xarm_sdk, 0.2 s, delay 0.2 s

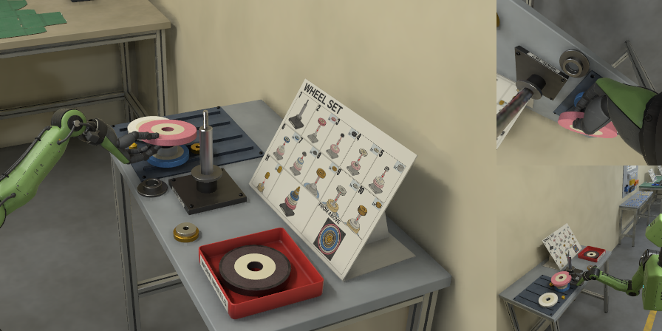R 600 -336 93, 94 -34 9, 11 4 -99, 12, tips 12 33 124, 20 59 125, 5 62 125, -12 65 122. Base. Camera -304 -1609 930, 60 62 -50, 73 -69 2
arm.set_servo_cartesian([599.6, -335.9, 92.9, -84.9, 4.4, -109.6])
arm.set_gripper_position(109)
arm.move_thumb(12.3, 33.4, 124.1)
arm.move_index(20.3, 59.0, 125.1)
arm.move_middle(5.0, 62.5, 125.1)
arm.move_ring(-12.4, 65.0, 122.2)
base.move(0.0, 0.0, 0.0)

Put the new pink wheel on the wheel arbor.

arm.set_servo_cartesian([599.0, -335.1, 166.7, -82.8, 5.8, -111.5])
arm.set_gripper_position(0)
arm.move_thumb(22.2, 76.3, 99.1)
arm.move_index(19.3, 35.9, 114.1)
arm.move_middle(5.1, 48.7, 118.6)
arm.move_ring(-12.1, 55.6, 118.9)
